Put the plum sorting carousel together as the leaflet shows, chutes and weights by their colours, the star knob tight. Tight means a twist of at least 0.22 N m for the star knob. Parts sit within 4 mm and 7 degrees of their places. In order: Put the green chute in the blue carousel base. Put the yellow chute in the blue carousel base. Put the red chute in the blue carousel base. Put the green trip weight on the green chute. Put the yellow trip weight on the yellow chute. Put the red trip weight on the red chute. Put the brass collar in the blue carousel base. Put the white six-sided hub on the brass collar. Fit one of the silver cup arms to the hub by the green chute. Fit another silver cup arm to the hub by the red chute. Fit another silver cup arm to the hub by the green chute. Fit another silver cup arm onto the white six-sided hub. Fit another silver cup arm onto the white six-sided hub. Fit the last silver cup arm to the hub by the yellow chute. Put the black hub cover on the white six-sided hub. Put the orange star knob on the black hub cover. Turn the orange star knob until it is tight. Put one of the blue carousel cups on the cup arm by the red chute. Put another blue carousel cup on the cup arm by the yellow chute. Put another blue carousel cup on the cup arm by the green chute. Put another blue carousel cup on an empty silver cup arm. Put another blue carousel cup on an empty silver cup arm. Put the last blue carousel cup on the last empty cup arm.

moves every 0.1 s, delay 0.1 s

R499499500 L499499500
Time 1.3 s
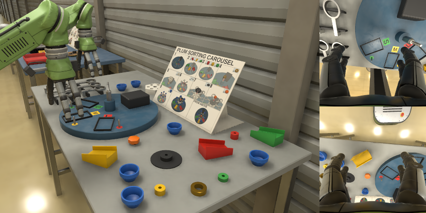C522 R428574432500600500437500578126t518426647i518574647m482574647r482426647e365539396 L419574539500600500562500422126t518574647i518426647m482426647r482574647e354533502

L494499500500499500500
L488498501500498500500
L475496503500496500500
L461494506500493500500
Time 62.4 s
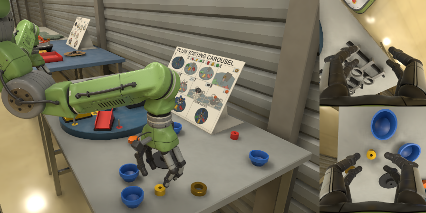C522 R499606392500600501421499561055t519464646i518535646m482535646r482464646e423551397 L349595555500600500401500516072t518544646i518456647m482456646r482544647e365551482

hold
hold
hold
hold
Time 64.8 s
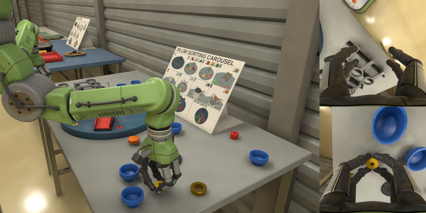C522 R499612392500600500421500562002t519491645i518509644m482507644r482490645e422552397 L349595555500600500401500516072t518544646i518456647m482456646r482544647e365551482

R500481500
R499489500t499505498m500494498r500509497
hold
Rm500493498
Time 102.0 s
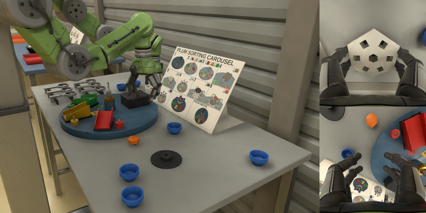C522 R484584482500600500406500534051t519467647i518534647m482534646r482466647e438537422 L491614599500600500447500585101t518560648i518443647m482443647r482560647e434537549

L499476499t500464499i500556490m500555491r500442490
L500474499t500467499i500553491m500552492r500445492
L499479499t500470500i500549493m500548494r500449494
L500487499t500472501i500546495m500545496r500451496
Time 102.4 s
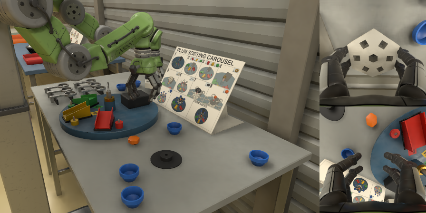C522 R484584482500600500406500534051t519467647i518534647m482534646r482466647e438537422 L491605599500600500447500585101t518560648i518443647m482443647r482560647e433538549

Lt500474501i500544495m500543496r500454496
Lt500475501i500542496m500541497r500455497
Li500541496m500540497r500456497
R500499499 L498497499t500476501i500540497r500457497
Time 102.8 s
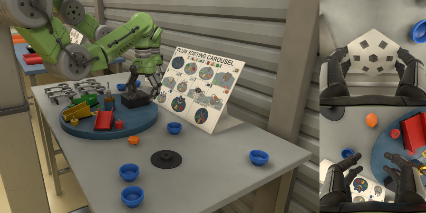C522 R484584482500600500406500534051t519467647i518534647m482534646r482466647e438537422 L492604599500600500447500585102t518560648i518442647m482442647r482560647e433537549

R507499498 L497492498m500539498
R518499497500501500500 L495486498
R535499494 L492478498i500539497m500538498r500458498
R550499491500502500500 L489472498
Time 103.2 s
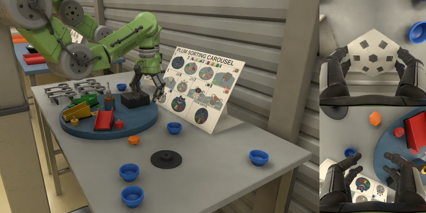C522 R492584481500600500406500535051t519467647i518534647m482534646r482466647e440537426 L490599599500600500447500585102t518560648i518442647m482442647r482560647e431538548

R560498488 L490474498
R564497486500502499500 L493482498
R565498483500502499500 L497491498
R565498480500502498500
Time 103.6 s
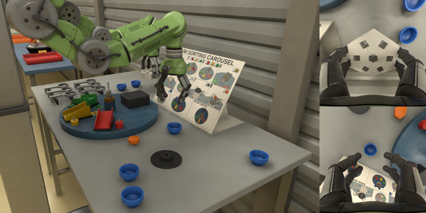C522 R517583476499600500407499538051t519467647i518534647m482534646r482466647e454536435 L487592598501600500447500585102t518560648i518442647m482442647r482560647e429539547

R565498477500502498500
R563498476500502499500
R562497475500502499500
R561497473500502498500
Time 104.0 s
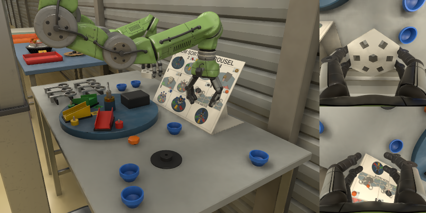C522 R544583466498600500409498540051t519467647i518534647m482534646r482466647e473532440 L487592598500600500447500585102t518560648i518442647m482442647r482560647e429539547

R559497473500502498500
R553498474500502498500
R539498480500502498500
R524498487
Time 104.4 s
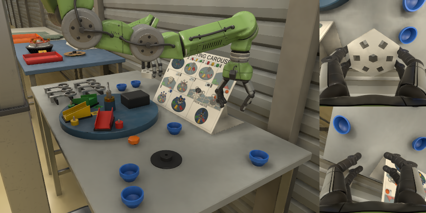C522 R566582456499600500410499543051t519467647i518534647m482534646r482466647e491527439 L487592598500600500447500585102t518560648i518442647m482442647r482560647e429539547

R511498493
hold
hold
hold
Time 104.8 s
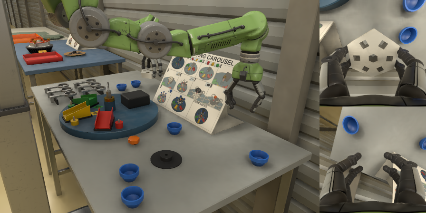C522 R569582455500600500410500543051t519467647i518534647m482534646r482466647e493526439 L487592598500600500447500585102t518560648i518442647m482442647r482560647e429539547

L499498499
hold
B497501500
B490504500
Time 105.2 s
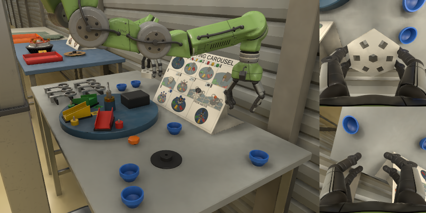C522 R569582455500600500410500543051t519467647i518534647m482534646r482466647e493526439 L487592598500600500447500585102t518560648i518442647m482442647r482560647e429539547

B478508500
B466513500
B456516501
B448519501
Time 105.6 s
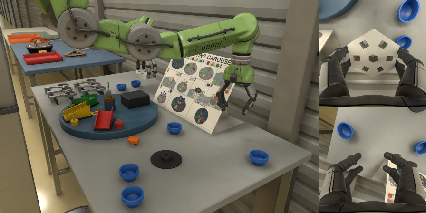C522 R556583452500600500410500543051t519467647i518534647m482534646r482466647e479526436 L474592595500600500447500585102t518560648i518442647m482442647r482560647e415539544

B441522501
B438523500
B437524500
B438523500
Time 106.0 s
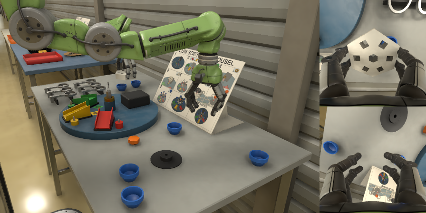C522 R529582447500600500410500543051t519467647i518534647m482534646r482466647e453526431 L447592590500600500447500585102t518560648i518442647m482442647r482560647e389539539

B441522501
B447519501
B455516500
B464513500
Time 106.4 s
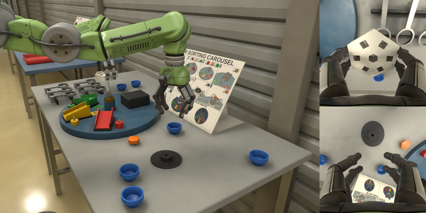C522 R505582442501600500410500543051t519467647i518534647m482534646r482466647e430526426 L423592585500600500447500585102t518560648i518442647m482442647r482560647e366539534

B476509500
B488505500
hold
hold
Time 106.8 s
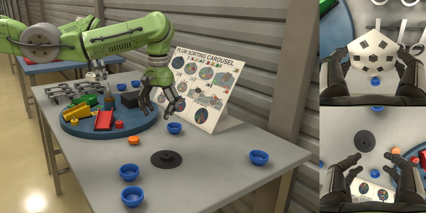C522 R498582441501600500410500543051t519467647i518534647m482534646r482466647e423526425 L416592584500600500447500585102t518560648i518442647m482442647r482560647e359538533

hold
hold
hold
hold
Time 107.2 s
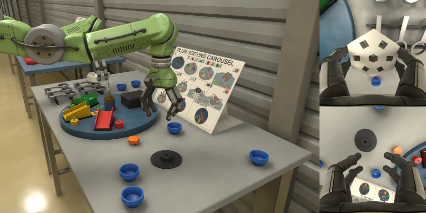C522 R500582441500600500410500543051t519467647i518534647m482534646r482466647e423526425 L417592584500600500447500585102t518560648i518442647m482442647r482560647e359539532

hold
hold
hold
hold
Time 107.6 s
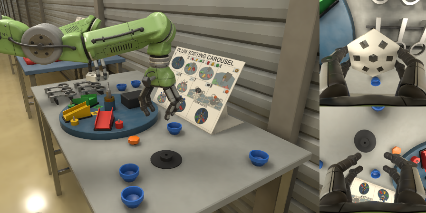C522 R499582441500600500410500543051t519467647i518534647m482534646r482466647e423526425 L417592584500600500447500585102t518560648i518442647m482442647r482560647e359539532

L502495492
L505491482t500477501m500539498r500457498
L511485466
L516481454
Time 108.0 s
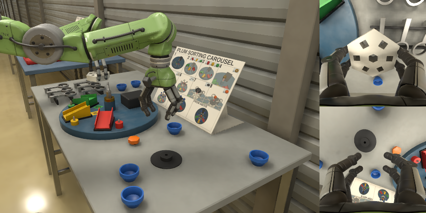C522 R499582441500600500410500543051t519467647i518534647m482534646r482466647e423526425 L419589577500600500447500585102t518560648i518442647m482442647r482560647e359540529

L521478445
L523477441
L524476440
L524476439
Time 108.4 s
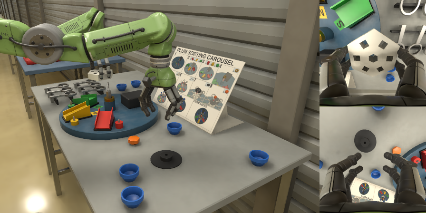C522 R499582441500600500410500543051t519467647i518534647m482534646r482466647e423526425 L429580554500600501447499585102t518560648i518442647m482442647r482560647e362539519

L523477440
L523480439
L522486441
L521493445
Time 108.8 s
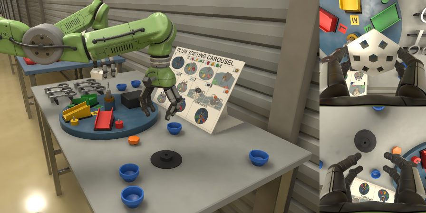C522 R499582441500600500410500543051t519467647i518534647m482534646r482466647e423526425 L439573529500600501447499585102t518560648i518442647m482442647r482560647e368536510

L515497459
L509498474
L503498488
Le501490500
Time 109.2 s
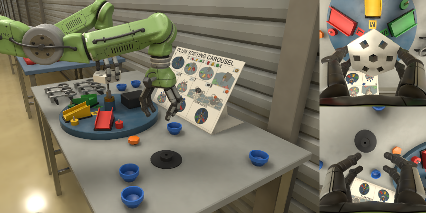C522 R499582440500600500410500543051t519467647i518534647m482534646r482466647e423526425 L444573516500600501447499585102t518560648i518442647m482442647r482560647e371535505

hold
hold
hold
hold
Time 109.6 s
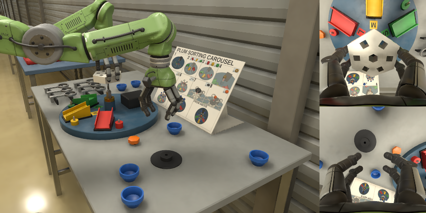C522 R499582441500600500410500543051t519467647i518534647m482534646r482466647e423526425 L444573516500600500447500585102t518560648i518442647m482442647r482560647e371535505

hold
hold
hold
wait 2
L497498501
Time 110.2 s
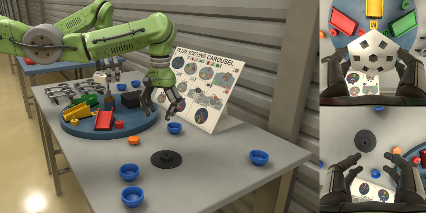C522 R499582441500600500410500543051t519467647i518534647m482534646r482466647e423526425 L444573516500600500447500585102t518560648i518442647m482442647r482560647e371535505

Le500492500
hold
hold
hold
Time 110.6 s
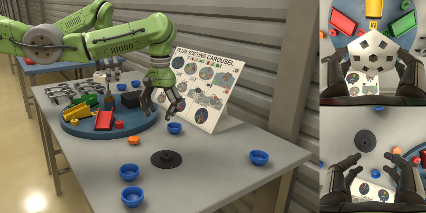C522 R499582440500600500410500543051t519467647i518534647m482534646r482466647e423526425 L444573516500600500447500585102t518560648i518442647m482442647r482560647e371534505

L498503500
L498508500
L498518501
L498526500
L498527500
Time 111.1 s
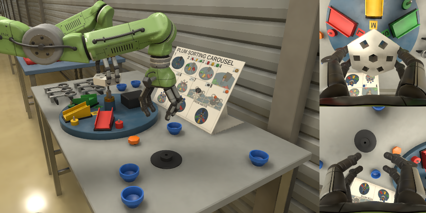C522 R499582440500600500410500543051t519467647i518534647m482534646r482466647e423526425 L443578517500600500447500585102t518560648i518442647m482442647r482560647e370538505

L498522500
L498518500
L498516500
L498515500
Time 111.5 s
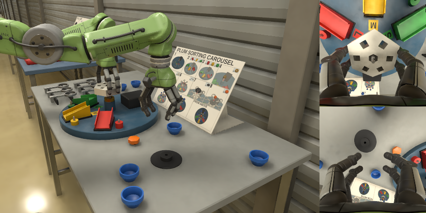C522 R499582441500600500410500543051t519467647i518534647m482534646r482466647e423526425 L443588516500600500447500585102t518560648i518442647m482442647r482560647e368541505

L498513501
L498507500
hold
L498499500
